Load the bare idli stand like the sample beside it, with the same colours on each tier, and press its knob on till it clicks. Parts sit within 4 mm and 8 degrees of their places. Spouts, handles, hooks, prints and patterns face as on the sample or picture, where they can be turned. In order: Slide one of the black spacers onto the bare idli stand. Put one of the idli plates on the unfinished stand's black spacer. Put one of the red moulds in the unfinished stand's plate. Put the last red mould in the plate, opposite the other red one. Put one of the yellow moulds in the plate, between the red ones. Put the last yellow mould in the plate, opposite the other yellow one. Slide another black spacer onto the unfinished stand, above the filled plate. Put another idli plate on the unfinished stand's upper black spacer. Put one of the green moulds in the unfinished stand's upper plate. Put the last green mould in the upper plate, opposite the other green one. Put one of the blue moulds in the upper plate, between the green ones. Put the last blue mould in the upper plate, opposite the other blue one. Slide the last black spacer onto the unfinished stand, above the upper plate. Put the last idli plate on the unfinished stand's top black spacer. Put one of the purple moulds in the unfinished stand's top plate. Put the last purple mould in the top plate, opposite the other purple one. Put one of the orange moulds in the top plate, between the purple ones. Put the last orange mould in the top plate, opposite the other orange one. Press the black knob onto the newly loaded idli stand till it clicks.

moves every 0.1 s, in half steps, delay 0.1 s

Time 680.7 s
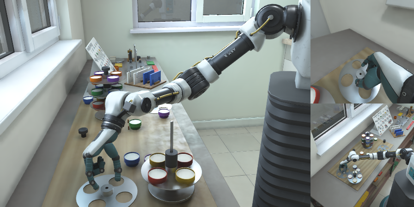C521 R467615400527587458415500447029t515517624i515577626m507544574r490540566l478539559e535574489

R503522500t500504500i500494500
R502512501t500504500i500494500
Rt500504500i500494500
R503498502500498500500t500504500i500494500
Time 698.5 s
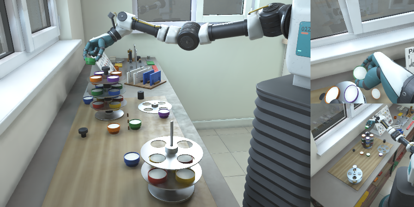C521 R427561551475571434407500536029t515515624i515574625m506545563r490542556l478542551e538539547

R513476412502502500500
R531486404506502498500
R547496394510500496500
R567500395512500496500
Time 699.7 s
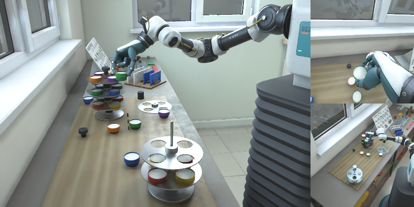C521 R470568503481584450406499535029t515515624i515574625m506545563r490543556l478542551e560558566

R592542465510496496500
R570534475508498496500
R548524480
R526510488502498498500
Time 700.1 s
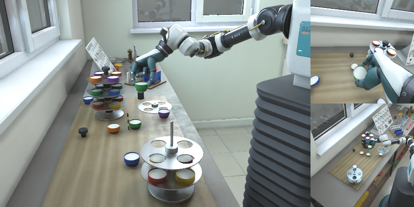C521 R488576497484588455406499533029t515515624i515574625m506545563r490543556l478542551e567555573

hold
hold
hold
R500498496
hold
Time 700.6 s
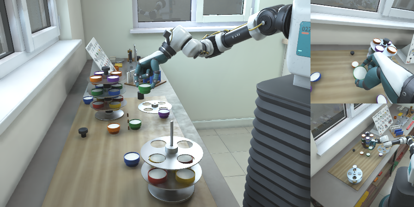C521 R490577497485588455405500532029t515515624i515574625m506545563r490543556l478542551e568555574

B501504502
B502514510
B504529520
B506543529
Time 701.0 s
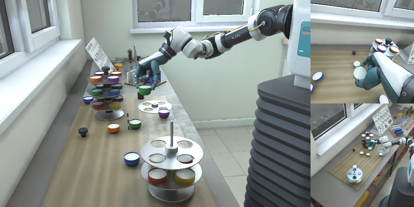C521 R491578492486588454405500531029t515515624i515574625m506545563r490543556l478542551e568555571

B507553535
B507557538
R497500494 B507556538
B507549534
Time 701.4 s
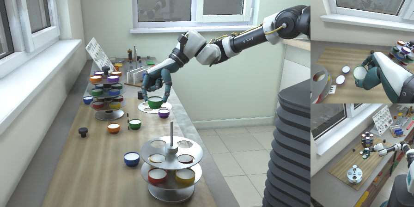C521 R501577453490588454402500520029t515515624i515574625m506545563r490543556l478542551e568556544

B505539527
B503525517
hold
hold
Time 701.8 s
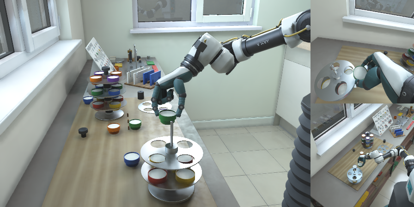C521 R509577429493588453401500514029t515515624i515574625m506545563r490543556l478542551e570556522

hold
hold
hold
R508492489
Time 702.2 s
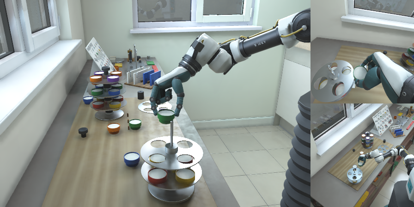C521 R508578432494588453401500514029t515515624i515574625m506545563r490543556l478542551e570556522

hold
hold
hold
hold
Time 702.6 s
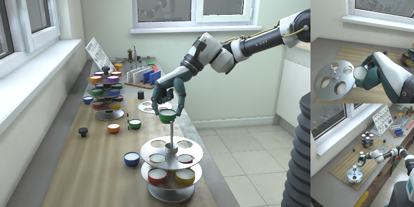C521 R508577431493588453401500514029t515515624i515574625m506545563r490543556l478542551e570556522

hold
R509500487
R517504475
R524508464
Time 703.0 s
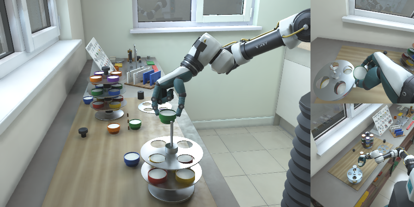C521 R509578430493588453401500514029t515515624i515574625m506545563r490543556l478542551e571559520

R529510459
R534514454
R537516450
R534518452502500500500
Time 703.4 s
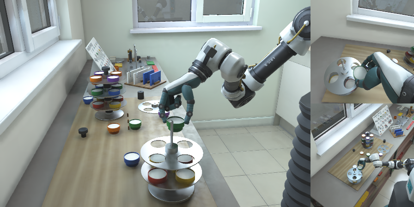C521 R515581422493588453401500514029t515515624i515574625m506545563r490543556l478542551e580586496

R531522457
R521518469
R511508486
hold
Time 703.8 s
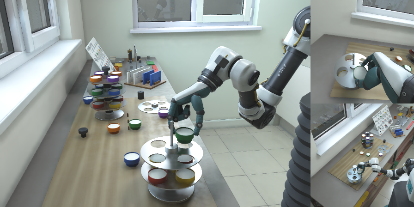C521 R520585415493588454401500514029t515515624i515574625m506545563r490543556l478542551e591597474

hold
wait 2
R502498498
R500498498
hold
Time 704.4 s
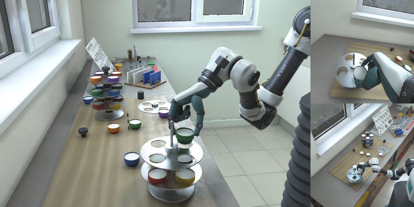C521 R520585415493588454401500514029t515515624i515574625m506545563r490543556l478542551e592597473

hold
hold
R504504501
R506514501
R504518501
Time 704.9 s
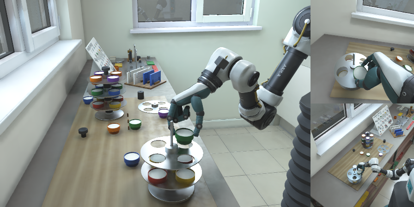C521 R519585415493588454401500514029t515515624i515574625m506545563r490543556l478542551e592597474

R502518500
R500512500
R502510502
hold
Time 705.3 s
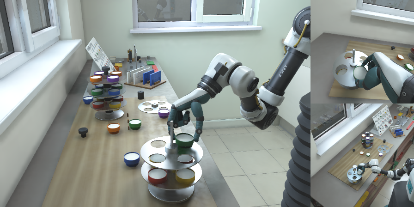C521 R519590415493588454401500514029t515515624i515574625m506545563r490543556l478542551e595598475

hold
R502496498
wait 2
Rt500508499i500493499
Rt500499500i500499500
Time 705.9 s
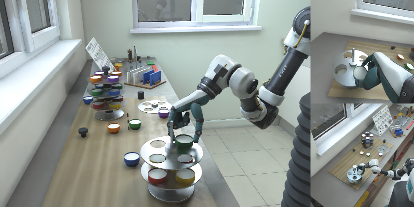C521 R519590415493588454401500514029t515515624i515574625m506545563r490543556l478542551e595598476

Rt500498500i500502500
Rt500496500i500504500
R502494498t500491500i500512500m500499503r500499502l500499501
R502490500t500490500i500513500m500500506r501497503l500500503
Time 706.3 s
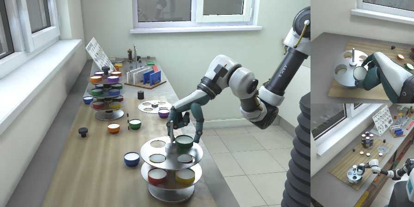C521 R519590415493588454401500514034t515513624i515577625m506545563r490543556l478542551e595598476

R499482506502500498500t500494500i500508500m500500506r500498506l500499503
R494478517506500499500m500500506r500499504l501498506
R483478542515502499500m500499505r500500503
R472486568521504496500m500499504r500500502
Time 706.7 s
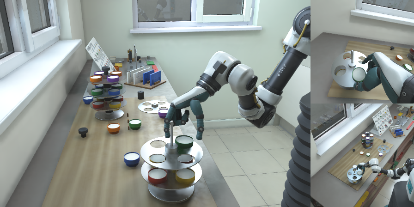C521 R519588417494589455401500514048t515504625i515589625m506544570r490540561l478540555e592597478

R459496592527506495500r500500502l500500502
R450508604532506494500r500500502
R443516607534506495500r500500502
R440522606532506494500r500500502
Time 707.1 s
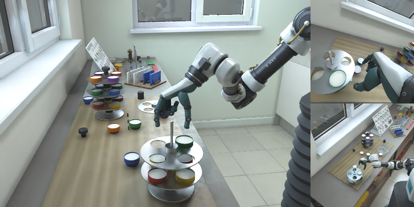C521 R511588435495596472401500517048t515504625i515589625m506543574r490540564l478539559e580584499

R436526605529506496500l501500500
R434528605527506495500
R434530603527504495500
R434534603530504494500
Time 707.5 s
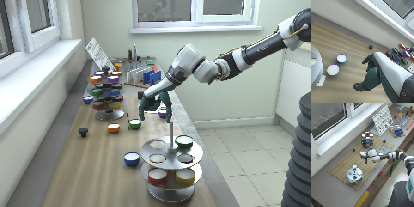C521 R498594457499600492402500521048t515504625i515589625m506543574r490540566l479539559e572563518

R438536604532506494500
R444538605532508492500
R455538599534506493500
R465538591534506493500
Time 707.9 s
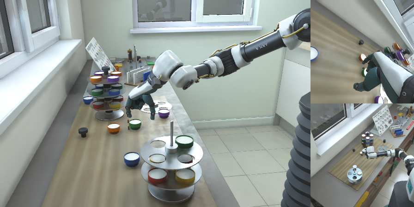C521 R485601479504599513403501525048t515504625i515589625m506543574r490540566l479539559e571563517

R476536569528506493500
R484528548521506496500
R493516523
R500504508
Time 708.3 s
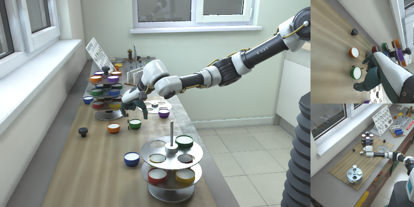C521 R479609495510595531404501529047t515504625i515589625m506543574r490540566l479539559e570570509

hold
hold
hold
R501506504504500499500t500504500i500495500
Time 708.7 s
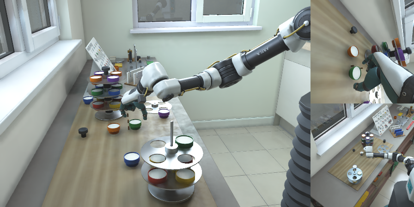C521 R479610496510594533404500529048t515504625i515589625m506543574r490540566l479539559e571570509

R502516511507500497500
R502524511t500504500i500495500
R501522506t500504500i500495500
R502520502502500500500i500495500
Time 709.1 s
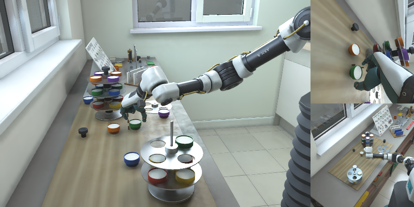C521 R478614498511593536404500529041t515508625i515583625m506543574r490540566l479539559e571572507

R502514500t500503500i500495500
Rt500504500i500495500
Ri500495500
Rt500504500i500495500
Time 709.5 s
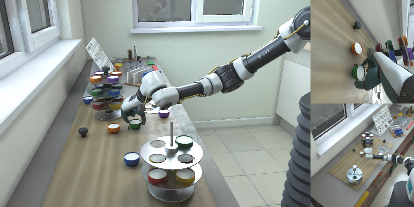C521 R478617498511593536404500529033t515512625i515577625m506543574r490540566l479539559e572574505

Rt500504500i500498500
Ri501495499
Rt501510499i501490498m500500497r500501498l500500498
Rt502514498i502485497r500500497
